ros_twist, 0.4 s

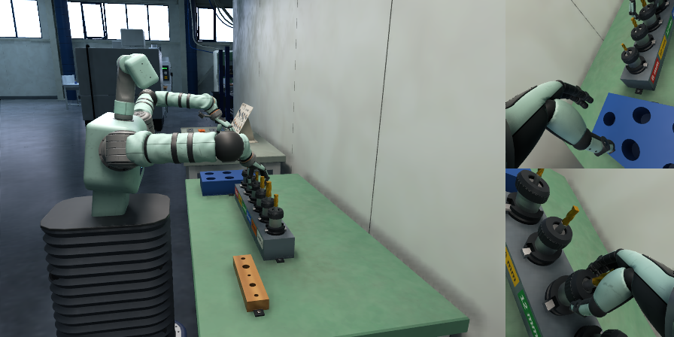R 528 12 138, 0 0 -100, 91 41 0, 42, tips 12 12 105, 20 67 105, 5 65 105. L 456 415 248, 0 0 -100, -88 48 0, 64, tips 13 -1 105, 20 -78 106, 6 -78 106. Camera 239 -1313 576, 19 95 -26, 98 -20 1

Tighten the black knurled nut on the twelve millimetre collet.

right_twist: {linear: {x: 0.000, y: 0.001, z: 0.000}, angular: {x: 0.00, y: 0.00, z: -0.39}}
right_gripper: {position: 0.027}
right_thumb: {thumb_x: 0.000, thumb_y: 0.000, thumb_z: 0.000}
right_index: {index_x: 0.000, index_y: -0.003, index_z: -0.001}
right_middle: {middle_x: 0.000, middle_y: -0.003, middle_z: 0.000}
left_twist: {linear: {x: 0.000, y: 0.000, z: 0.000}, angular: {x: 0.00, y: 0.00, z: 0.00}}
left_gripper: {position: 0.065}
left_thumb: {thumb_x: 0.000, thumb_y: 0.000, thumb_z: 0.000}
left_index: {index_x: 0.000, index_y: 0.000, index_z: 0.000}
left_middle: {middle_x: 0.000, middle_y: 0.000, middle_z: 0.000}
